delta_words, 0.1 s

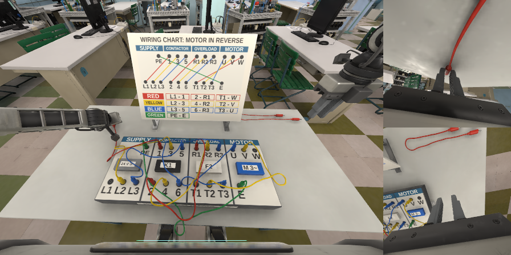R 400 282 295, 0 100 0, 100 0 0, 21. L -398 477 431, -29 75 59, -89 0 -45, 13. Base. Head 0 50. Camera 497, 0 77 64, 100 0 0

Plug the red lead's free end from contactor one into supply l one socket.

R right 0 L down 2 tipaway 0 close 3 B500500500 E499500
